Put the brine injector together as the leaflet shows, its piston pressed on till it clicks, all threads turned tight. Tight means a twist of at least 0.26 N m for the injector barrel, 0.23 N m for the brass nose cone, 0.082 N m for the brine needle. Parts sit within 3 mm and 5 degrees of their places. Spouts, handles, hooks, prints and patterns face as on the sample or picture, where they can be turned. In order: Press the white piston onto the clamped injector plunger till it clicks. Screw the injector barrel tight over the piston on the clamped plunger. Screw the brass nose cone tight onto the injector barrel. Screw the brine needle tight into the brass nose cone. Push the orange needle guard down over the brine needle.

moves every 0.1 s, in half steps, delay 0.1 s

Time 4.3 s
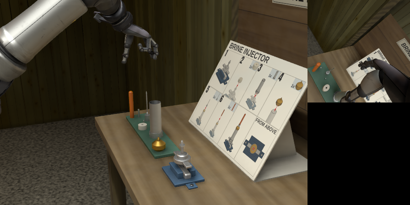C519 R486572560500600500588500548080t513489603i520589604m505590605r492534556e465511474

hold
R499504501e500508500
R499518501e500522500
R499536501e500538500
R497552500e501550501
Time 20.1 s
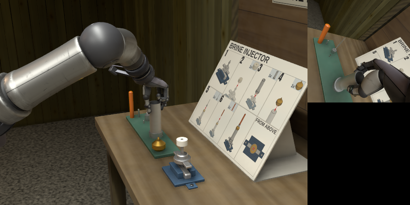C519 R497607545500600500572500569029t512516604i520558605m505559605r492534555e472540457

Rt502518496i499493499r500500497
R497500500i499491498m499491498
Rr500500498
Rr500500498
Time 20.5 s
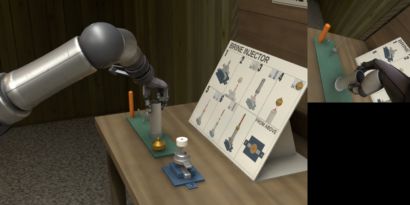C519 R497607545500600500572500569028t513518604i520559605m505558605r492534552e472540457

Rt501517496m500492497r500500498
hold
Rr500500498
R499494501500496500500
R499486501500490500500
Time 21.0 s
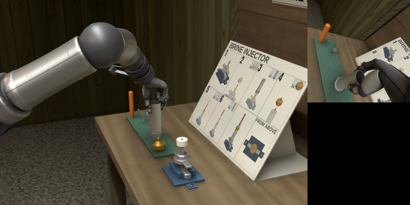C519 R497607545500600500572500569028t513518604i520558605m505558605r492534549e472540457

R500472500500478500500m500493498r500501498
R500452500499466501500
R502442484499452501500e504516458
R507436458497440503500e506530436
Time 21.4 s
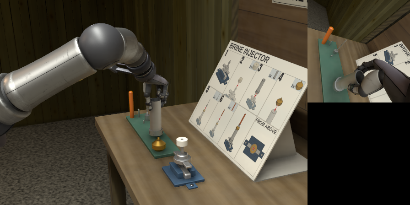C519 R497602545499600499561501579028t513518604i520559605m505559605r492535548e472540453

R515440428496426501500t500517496m500492497r500501499e505544421
R519444407493414501500e503550422
R521448394493406501500
R521450389493404501500
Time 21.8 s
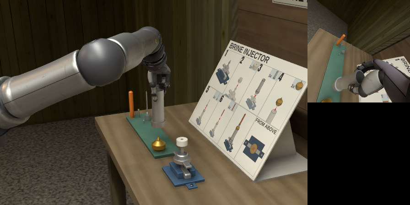C519 R500592532499600495521505598028t512518604i520558605m505559605r492536547e473548440

R521452389494402500500
R520456387493402498500
R521458386493402496500
R522462383493402496500
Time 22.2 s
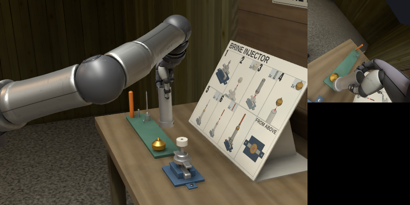C519 R505584512503600492463508593028t512518604i520558605m505559605r492536547e473551435

R520468390493410496500
R515478406494422497500
R512492431494440497500e504506507
R505506459494458497500
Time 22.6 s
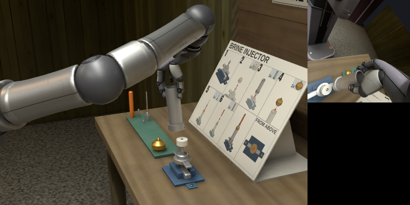C519 R509579494510599494422511562028t512518604i520558605m505559605r492536547e473551436

R502512482494474497500
R497510494496486498500
hold
hold
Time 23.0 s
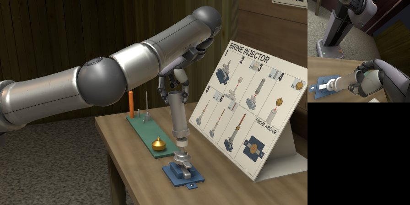C519 R510582490512599493414513549028t512518604i520558605m505559605r492536547e474552437

hold
hold
R497500500
R499506499499500501500
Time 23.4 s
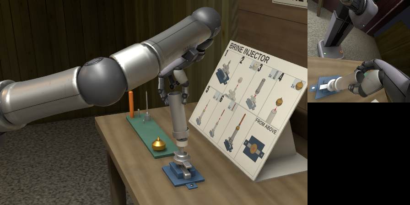C519 R510582490512599493413514548028t512518604i520558605m505559605r492536547e474552437

R497508497
R499510499
R499506499
R500504497
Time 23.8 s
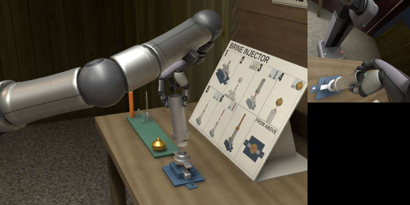C519 R510584489511599493413513548028t512518604i520558605m505559605r492536547e474553436

R503500497501500501500t502517496
R504500496
R506500497503500503500
R507502496504500507500
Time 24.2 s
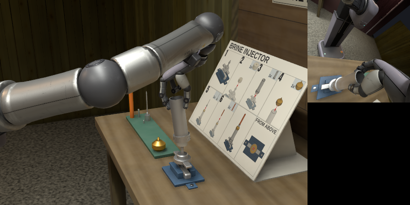C519 R511584489510599493413512548028t512518604i520558605m505559605r492536547e474554437

R507504496505500509500
R506508494507500510500
R504506496505500509500
hold
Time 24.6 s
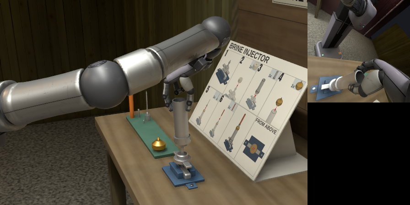C519 R513586488504600497413505548028t512518604i520558605m505559605r492536547e475555438

hold
hold
hold
hold
R500510500503500503500
